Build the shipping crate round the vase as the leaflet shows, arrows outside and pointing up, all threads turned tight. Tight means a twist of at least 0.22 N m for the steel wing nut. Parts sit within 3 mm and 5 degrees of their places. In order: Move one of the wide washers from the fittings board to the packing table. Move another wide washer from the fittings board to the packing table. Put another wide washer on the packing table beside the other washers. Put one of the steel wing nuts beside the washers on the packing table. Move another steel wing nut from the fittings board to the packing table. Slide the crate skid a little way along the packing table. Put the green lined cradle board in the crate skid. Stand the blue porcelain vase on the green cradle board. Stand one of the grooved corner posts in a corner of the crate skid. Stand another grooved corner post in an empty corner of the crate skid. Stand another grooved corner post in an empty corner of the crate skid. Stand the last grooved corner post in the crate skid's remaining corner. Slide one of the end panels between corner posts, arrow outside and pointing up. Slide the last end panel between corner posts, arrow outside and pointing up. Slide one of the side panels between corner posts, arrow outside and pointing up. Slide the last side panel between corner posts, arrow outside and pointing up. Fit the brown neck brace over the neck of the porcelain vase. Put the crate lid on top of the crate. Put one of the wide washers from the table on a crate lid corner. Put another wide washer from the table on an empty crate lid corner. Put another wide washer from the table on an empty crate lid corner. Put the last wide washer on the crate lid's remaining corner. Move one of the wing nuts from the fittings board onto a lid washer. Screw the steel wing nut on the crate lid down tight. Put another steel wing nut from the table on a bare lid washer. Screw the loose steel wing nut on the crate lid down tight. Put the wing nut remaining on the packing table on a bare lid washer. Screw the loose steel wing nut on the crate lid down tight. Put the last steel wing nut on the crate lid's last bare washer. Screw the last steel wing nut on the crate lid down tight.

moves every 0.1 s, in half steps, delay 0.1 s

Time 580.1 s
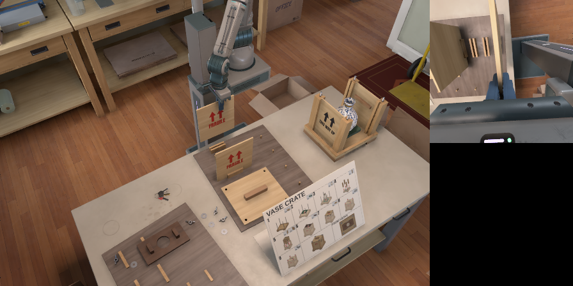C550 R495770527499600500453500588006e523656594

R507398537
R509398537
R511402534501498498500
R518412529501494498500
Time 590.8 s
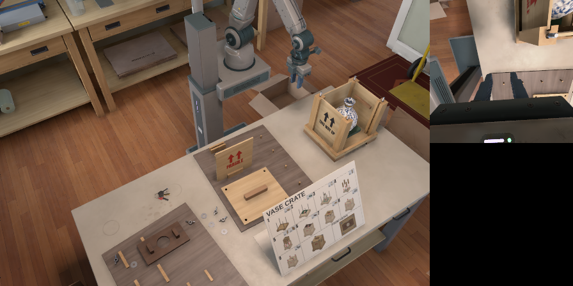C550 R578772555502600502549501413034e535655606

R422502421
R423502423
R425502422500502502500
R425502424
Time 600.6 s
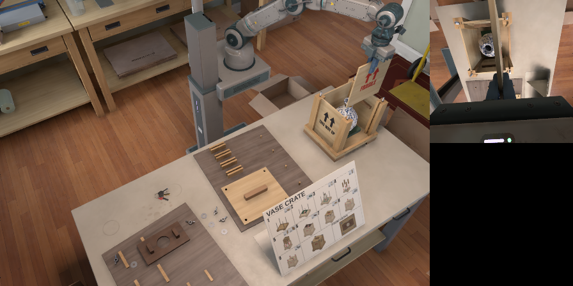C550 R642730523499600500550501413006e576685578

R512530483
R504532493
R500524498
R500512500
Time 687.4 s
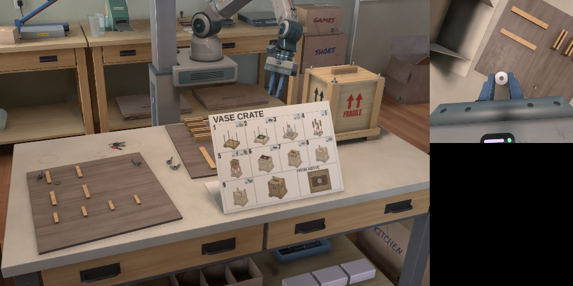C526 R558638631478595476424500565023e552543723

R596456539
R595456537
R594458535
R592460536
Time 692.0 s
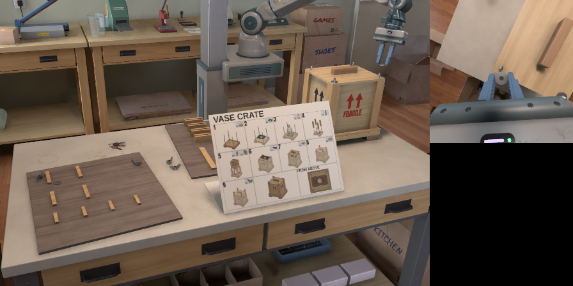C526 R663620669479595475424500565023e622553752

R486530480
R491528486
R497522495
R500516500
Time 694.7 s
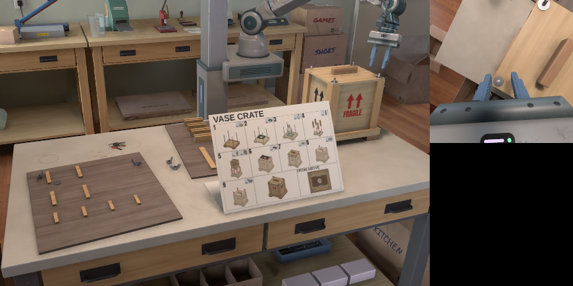C526 R655620663482595474418500557036e618548751

R406490465508454498500
R401494465508450498500
R400496466508450498500
R397496465509450500500
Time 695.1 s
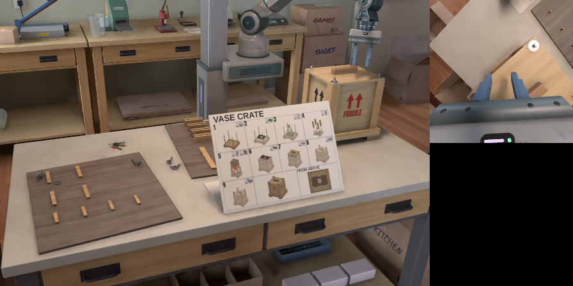C526 R633618655494597475402500522036e600533746

R399496464509450500500
R399496464509450500500
R397496465508450503500
R395498465508448503500
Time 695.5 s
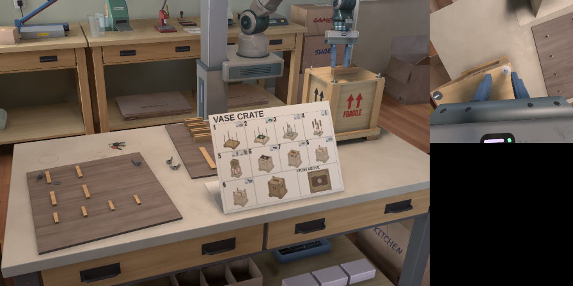C526 R614617649502598480400500491036e588529740

R395498465508448503500
R395496465508450503500
R398496466509450505500
R398496466507450506500
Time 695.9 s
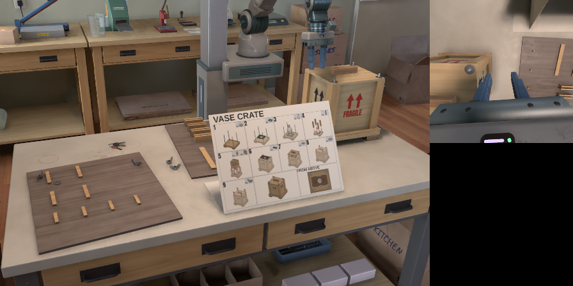C526 R592616642506599487411500455036e574529732

R395498465507448506500
R395496465505450506500
R395496465505450506500
R395496465506450508500
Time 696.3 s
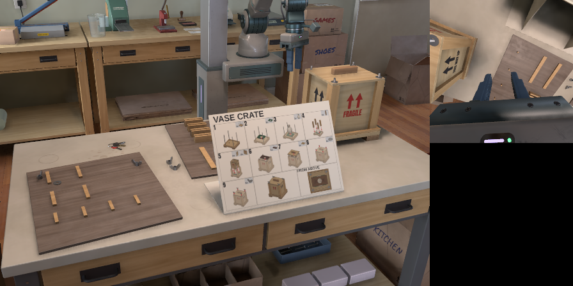C526 R570615635507600494433500426036e563533723

R395498465504450509500
R400496466503452507500
R408496468503456507500
R429498476503466505500
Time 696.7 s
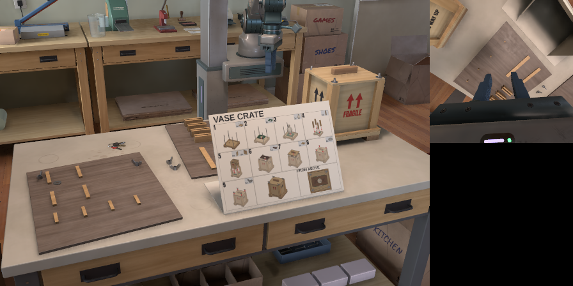C526 R548615628503600499464500407036e552541715

R457498485502478504500
R481498493499490503500
hold
hold
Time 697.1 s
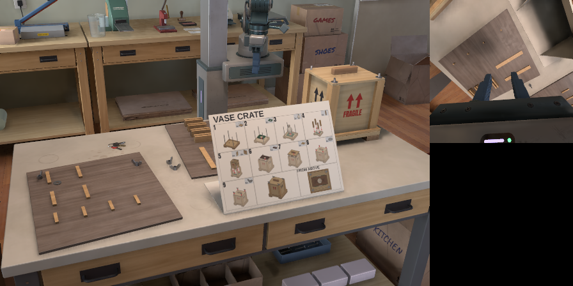C526 R537614624500600500481500402036e547546711

hold
hold
hold
B497500500
B491500500
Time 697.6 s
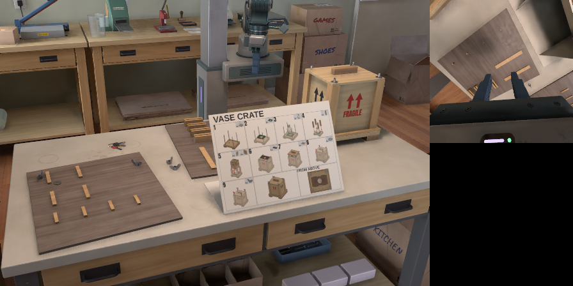C526 R537614624500600500481500402036e547546712

B483500500
B477500500
B470500500
B464500500
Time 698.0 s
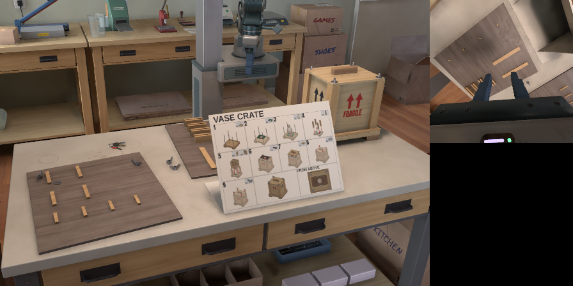C526 R530614621500600500481500402036e541546710

B458500500
B453500500
B447500500
B443500500
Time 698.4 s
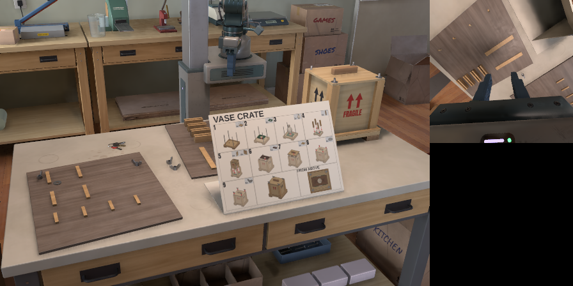C526 R511614614500600500481500402036e520546702

B438500500
B435500501
B431500501
B429500501
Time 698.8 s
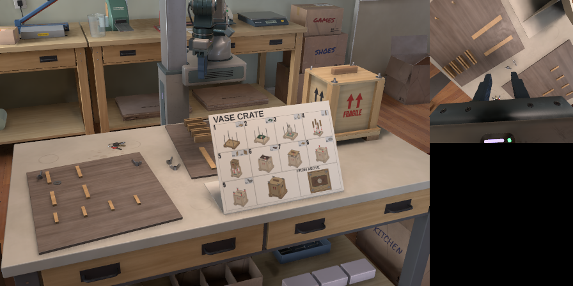C526 R488614607500600500481500402036e501546695

B427500500
B426500500
B425500500
B424500501
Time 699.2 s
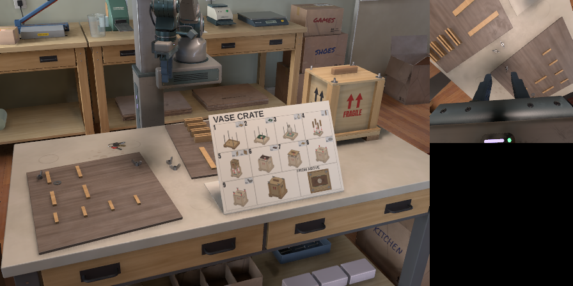C526 R459614596500600500481500402036e472546685

B425500501
B426500501
B428500500
B430500500
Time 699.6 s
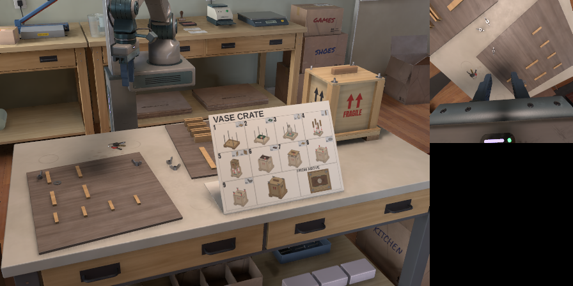C526 R430614586500600500482500402036e442546675

B434500500
B437500500
B441500500
B445500500
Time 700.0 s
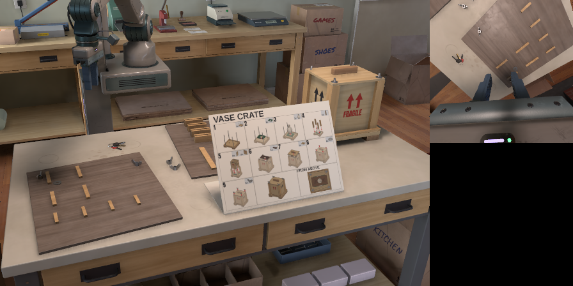C526 R401614576500600500482500402036e410546663

B451500501
B456500501
B462500500
B468500500
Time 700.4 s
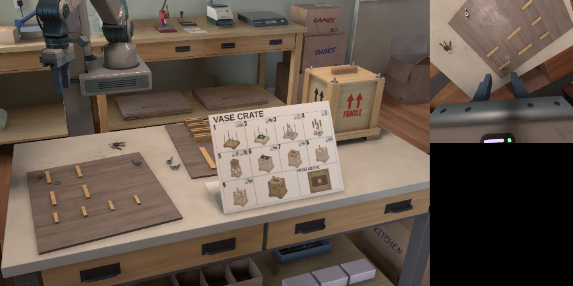C526 R385614570500600500482500402036e396546658

B475500500
B481500500
B488500500
hold
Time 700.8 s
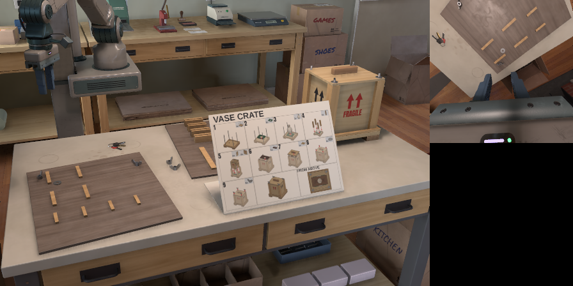C526 R375614567500600500482500402036e385546655

hold
hold
hold
hold
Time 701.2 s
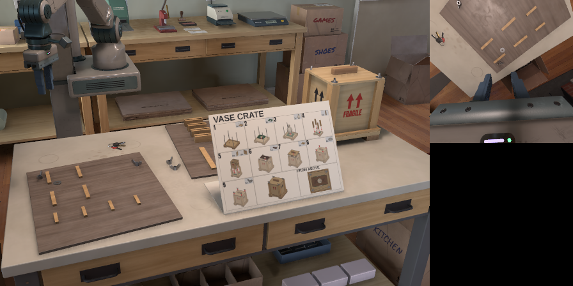C526 R375614566500600500482500402036e384546654

R500512500
R500528500
R500556500
R499578498
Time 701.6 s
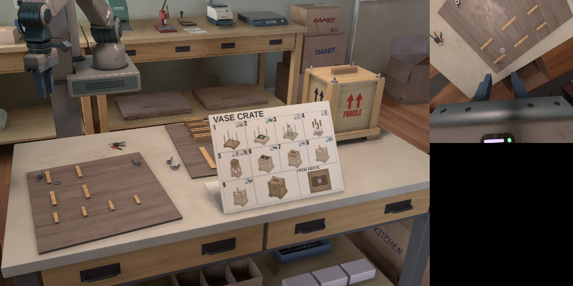C526 R375620566500600500482500402036e384547653

R499596498
R499604498
R499606498
R499602498
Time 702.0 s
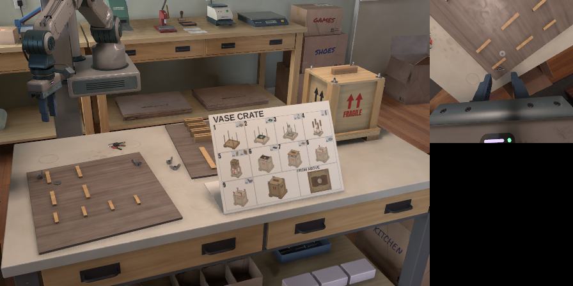C526 R375642566500600500482500402036e384554649

R498600496
R498600496
R499604498
R499604498
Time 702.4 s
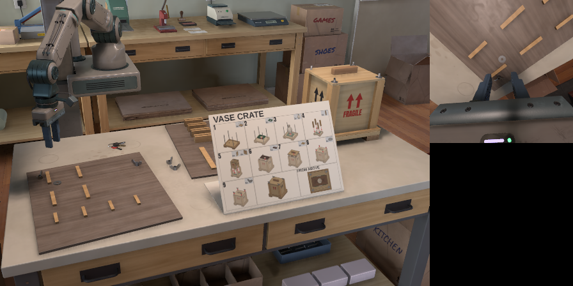C526 R375660566500600500481500402036e384561645

R499600498
R499590498
R500566500
R500540500
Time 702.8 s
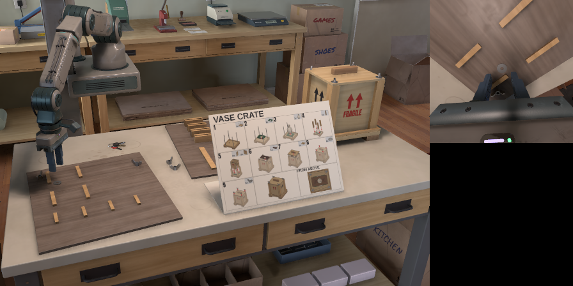C526 R374681566500600500481500402036e383574641

R500518500
hold
R500500500500498500500
R500498500
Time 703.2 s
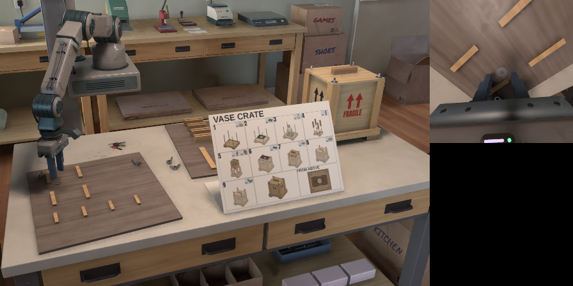C526 R374684565500600500481500402036e383578640

hold
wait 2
R498498501500500496500
R496498500498500492500
R493496499498500486500
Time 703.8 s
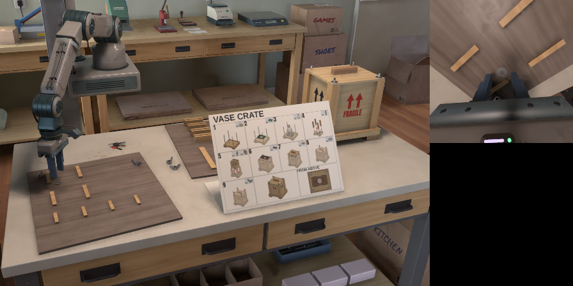C526 R375684565501600500482500402036e382578640

R494494501496500482500
R494494501497500484500
R496494500498500487500
hold
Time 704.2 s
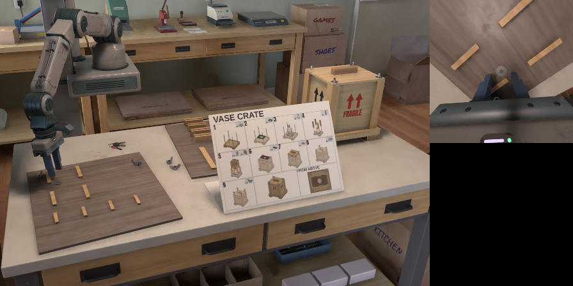C526 R373683565512599498482500402036e376576640

hold
hold
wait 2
R499500503
hold
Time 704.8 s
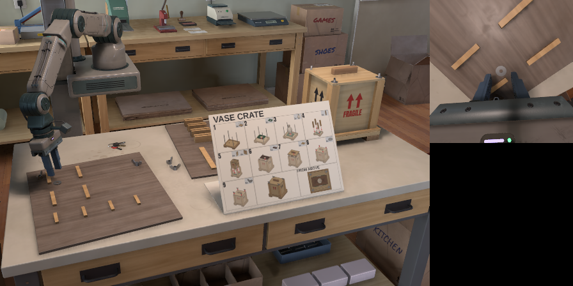C526 R373683565514599497482500402036e374577641

R500500500
hold
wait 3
R500498500
hold
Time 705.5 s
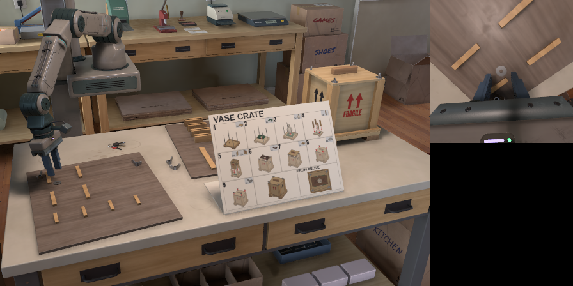C526 R373683565514599497482500402036e374577641

hold
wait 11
R500506500
R503516501
R503530501
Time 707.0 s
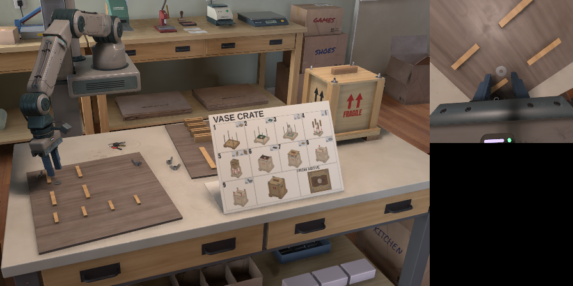C526 R373684565514599497482500402036e374578640

R504540498
R504540498
R504530500
R503518501
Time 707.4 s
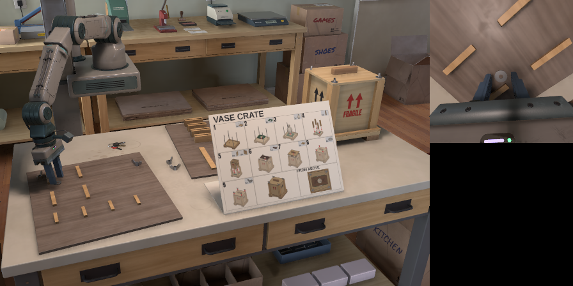C526 R374691565514599498482500402036e374582639

hold
R500502500
R500500500499500498483
R500500500
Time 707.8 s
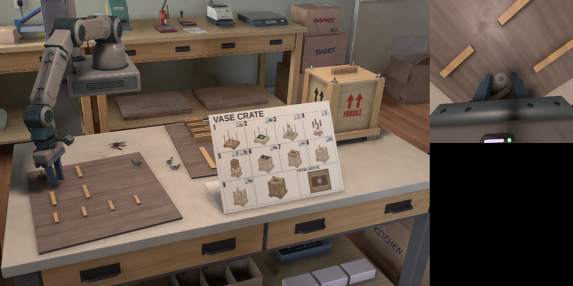C526 R374693565514599497482500402036e374584639

hold
hold
hold
R500500500500500500492
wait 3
R500502500
hold
hold
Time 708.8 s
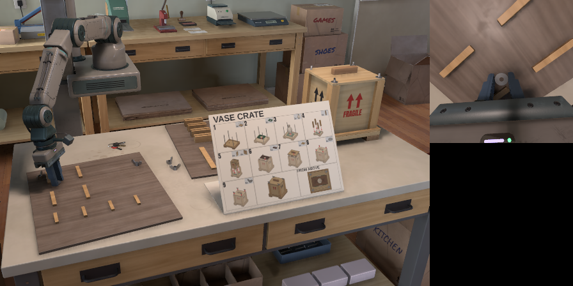C526 R374693565515599497482500402025e374584639

R501490502
R502476504
R512454507
R526442517
R548442531
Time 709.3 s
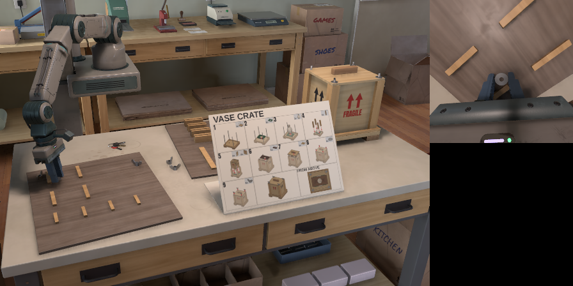C526 R375688566515599497482500402025e374580640

R567450544
R579456551
R583462554
R586464555
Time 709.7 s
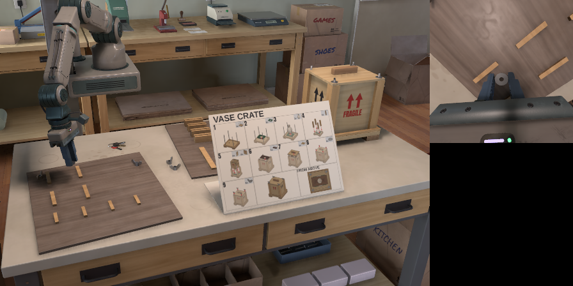C526 R388677574515599497482499402025e381563645

R587466554
R587466554
R586468555
R586468557
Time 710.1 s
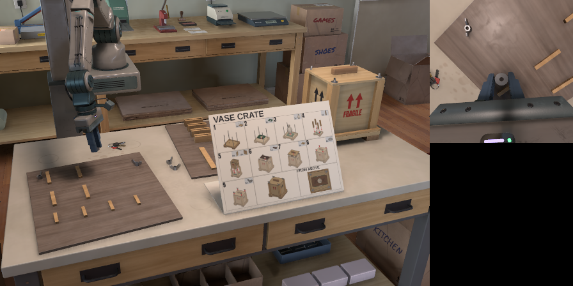C526 R408669586515599497482500402025e394548653

R586466557
R589466557500502500500
R591466557
R591466557
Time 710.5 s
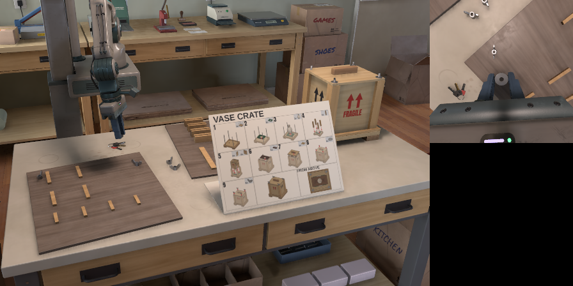C526 R424663596515599497481500402025e402542659

R587466554
R586466555
R586466555
R586468557
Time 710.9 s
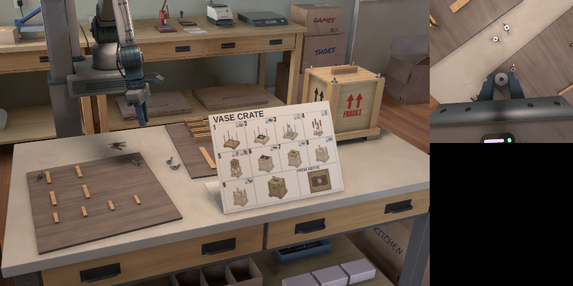C526 R443656608514599497481500402025e412535668

R586468555
R587466554
R586466557
R588466556
